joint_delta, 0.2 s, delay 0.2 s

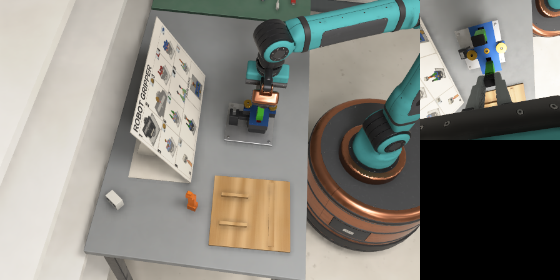R joints 4 -6 99 0 87 -67, 593 -39 1028, 0 0 -100, -89 45 0, 18. Camera 1012 660 2082, -18 -49 -85, -95 32 2

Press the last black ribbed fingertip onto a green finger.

R500500512500488500482
